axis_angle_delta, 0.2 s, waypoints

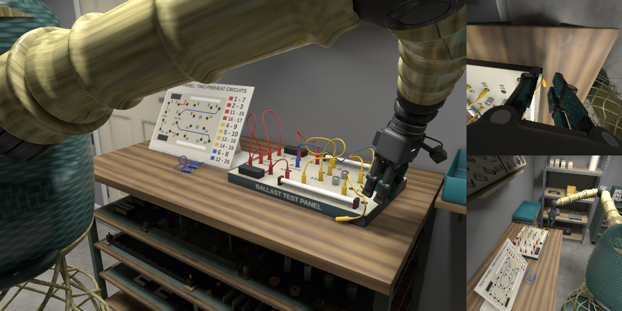R 708 -401 111, -2 25 -97, -100 -8 0, 26. Base. Camera 55 -824 441, 51 80 -33, 84 -55 -2

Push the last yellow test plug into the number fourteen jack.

position: 0.0 0.1 -0.3
base: 0.0 0.0 0.0
